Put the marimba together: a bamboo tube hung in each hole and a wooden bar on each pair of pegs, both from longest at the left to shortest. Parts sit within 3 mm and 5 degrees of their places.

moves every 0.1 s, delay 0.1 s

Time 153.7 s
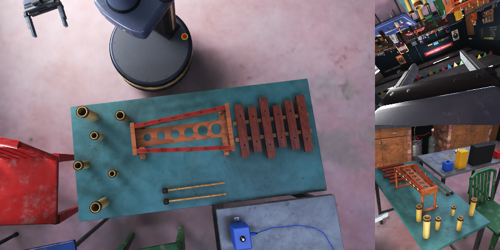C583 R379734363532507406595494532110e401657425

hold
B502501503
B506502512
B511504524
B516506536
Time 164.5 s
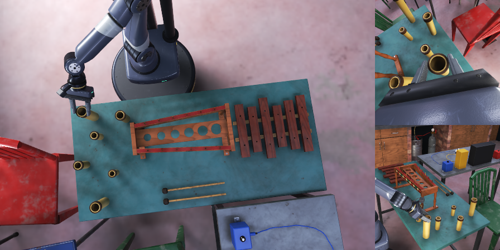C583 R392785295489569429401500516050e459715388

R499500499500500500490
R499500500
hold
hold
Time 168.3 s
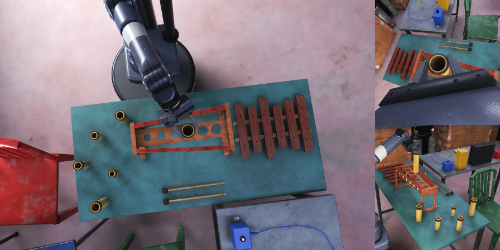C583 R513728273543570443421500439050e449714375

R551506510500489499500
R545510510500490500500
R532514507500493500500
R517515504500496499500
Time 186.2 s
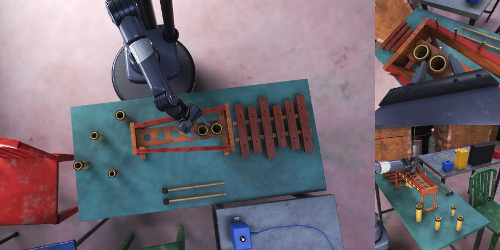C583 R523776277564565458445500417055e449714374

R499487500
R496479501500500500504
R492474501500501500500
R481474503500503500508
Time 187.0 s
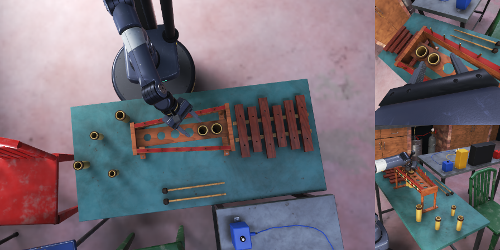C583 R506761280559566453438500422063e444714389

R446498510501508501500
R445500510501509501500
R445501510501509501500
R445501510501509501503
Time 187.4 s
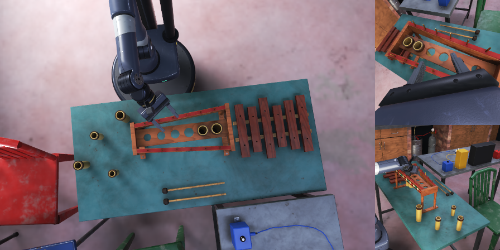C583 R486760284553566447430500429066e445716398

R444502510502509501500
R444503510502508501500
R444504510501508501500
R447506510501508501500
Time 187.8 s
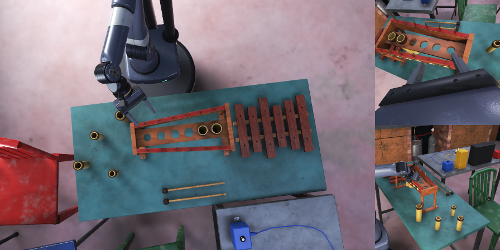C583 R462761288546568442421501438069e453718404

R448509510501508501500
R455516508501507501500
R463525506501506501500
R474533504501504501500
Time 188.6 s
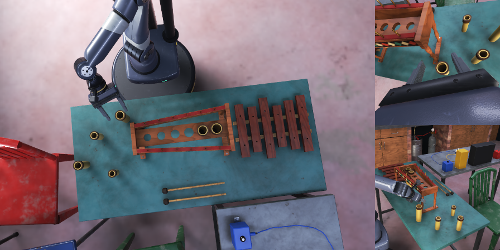C583 R432780293536569437413501452069e460716395

R500506500
R500503499
hold
hold
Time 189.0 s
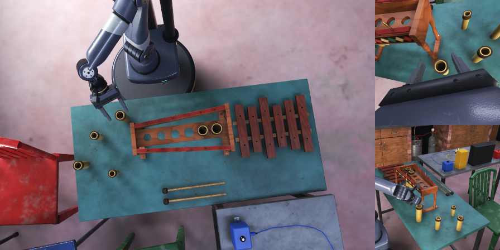C583 R432783293535569437412500452069e459716394

hold
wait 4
R500507499
R500515499
R500518500
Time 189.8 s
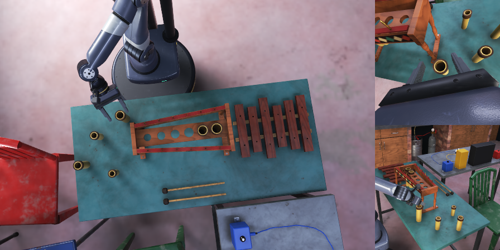C583 R432786293535569437412500452069e459716394

R499517500
R499515500
R499512500
R500506500
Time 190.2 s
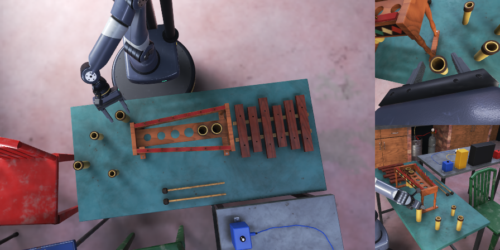C583 R432793293535569437412500452069e457715391

hold
hold
R500500500500500500460
R500500500500500500460
R500500500500500500460
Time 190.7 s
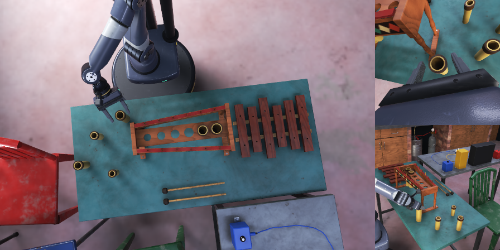C583 R432794293535569437412500452064e456715390

R500500500501500500460
R499500500500500500460
R499500500500500500490
R500500500500500500490
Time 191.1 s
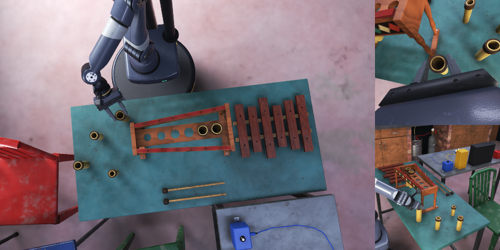C583 R432794293535569437412500452045e456715390

R500500500500500500490
hold
hold
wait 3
R500491499
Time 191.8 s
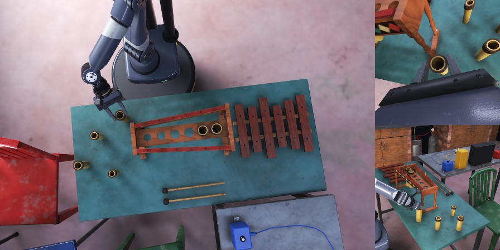C583 R432794293535569437412500452045e456715390

R500480499
R500467500
R500457500
R502451499500499500500
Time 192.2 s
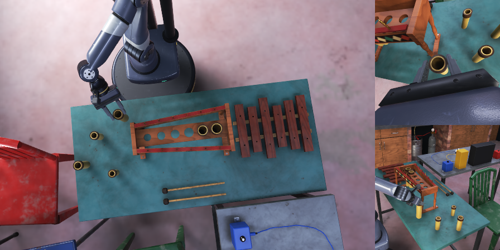C583 R432783293535569437412500452045e459716393

R504447499
R507446498500499500500
R510449497500498500500
R514450496499497499500
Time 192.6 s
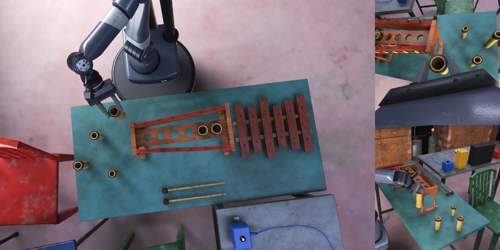C583 R435757292536570438413500450045e461717399

R518449494499496499500
R523454493500496500500
R530457492500495500500
R536464490499493499500
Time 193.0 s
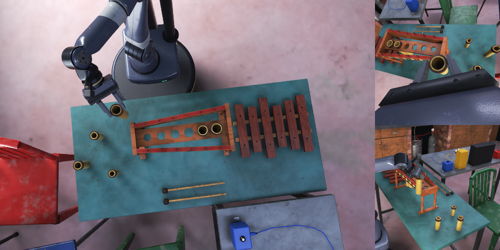C583 R445737290539570440417500445045e457717399

R542471488499492499500
R547479488500492500500
R551485487500491499500
R552491486499490499500
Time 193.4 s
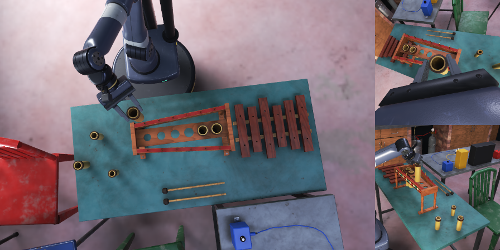C583 R463727286545570445423500437045e451716396

R553495486499490499500
R552499487499491499500
R553503486500491499500
R552509487500491499500
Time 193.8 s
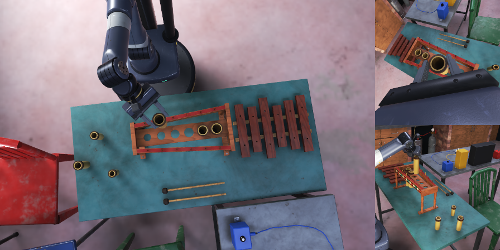C583 R486726280553569451432500426045e446714389

R548516488499491499500
R539524490499492500500
R529531493500494500500
R516533496
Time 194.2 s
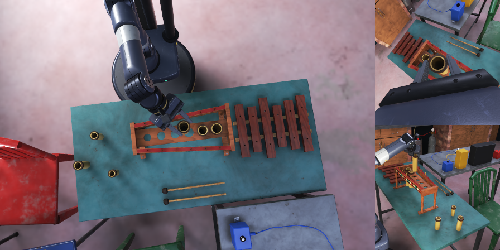C583 R506734276559569458442500419045e447714379

R507531498
R501520500500499500500
R500511500500499500500
R499505500
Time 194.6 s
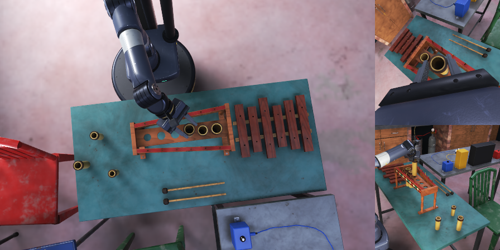C583 R509744275560569459443500418045e447714378

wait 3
R499500500
hold
hold
R499500501
hold
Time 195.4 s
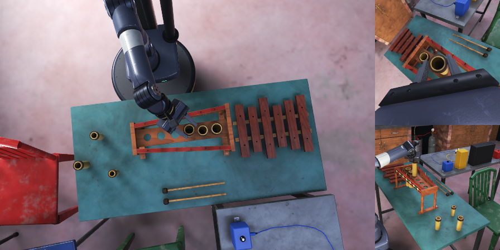C583 R509746275560569459443500418045e447714378

hold
R499499500
R499500500
R499502501
R500505501
R500506501
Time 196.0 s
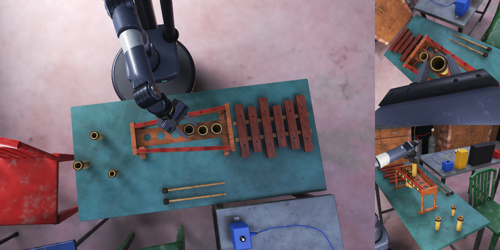C583 R509746275560569459443500418045e447714379

R499507500
R499509500
R499512500
R499522501
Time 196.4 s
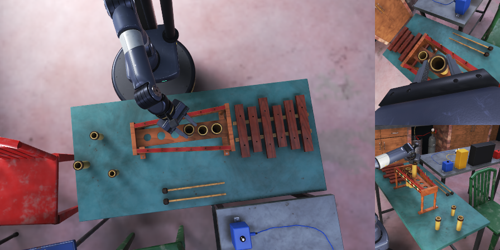C583 R509750275560569459443500418045e447714379

R499532501
R499538500
R499539500
R499536500
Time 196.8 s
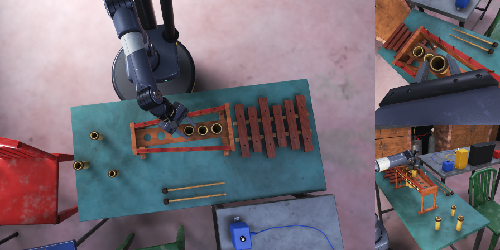C583 R509762275560569459443500418045e447714379

R499529501
R499519501
R499510501
R499504500
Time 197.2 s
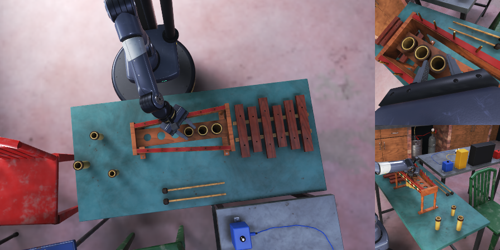C583 R509776275560569459443500418045e448714376

hold
hold
R499500500
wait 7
R499500500500500500514
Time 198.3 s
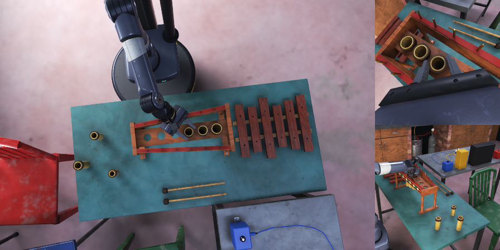C583 R509776275560569459443500418045e448714376

R499500500500500500507
R500499500
hold
R500498500
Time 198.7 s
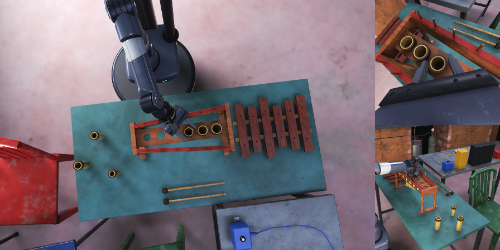C583 R509776275560569459443500418052e448714376

R499491500
R498484500500500500504
R494477499500501500500
R488474497500503500508
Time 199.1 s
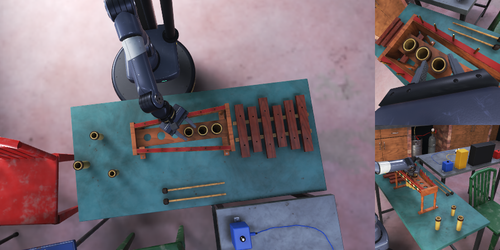C583 R508772275560569459443500418056e448714377

R474476493500506500500
R461480490500509499500
R453487487500510499500
R449493486500511500503
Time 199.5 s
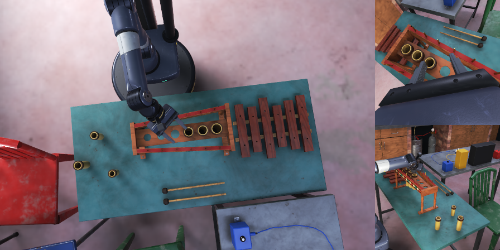C583 R495762272556568453435501424060e447714381

R447497486500512500500
R446499486500512500500
R446501486500512501500
R447503486500512501500
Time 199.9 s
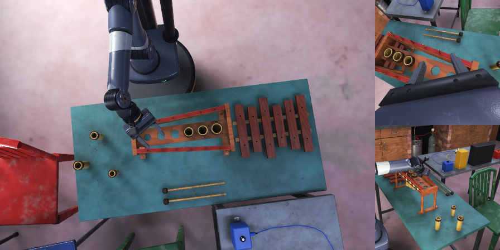C583 R472761265547568444423501436063e447714382

R447506486499513500500
R446508485499513500503
R447510486500512500500
R448513486500512501500
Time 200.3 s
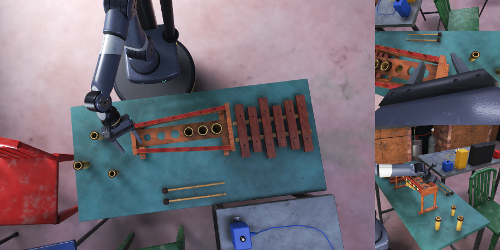C583 R449763259536568436413501451066e447714379

R448516487500512501500
R449518488500511500500
R450519487500511500500
R450521487500511500500
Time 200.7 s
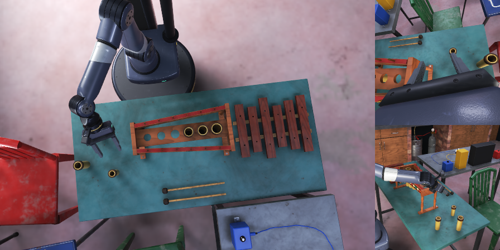C583 R427770253525568431406501467066e444714371

R452521488500511501500
R451522489500512501500
R451522488499512500500
R452522488499511500500
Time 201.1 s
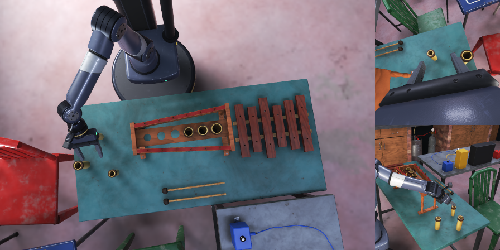C583 R405780247513568428401501483066e438716362

R457520490500509501500
R465515493500508501500
R477510495500506500500
R487505497
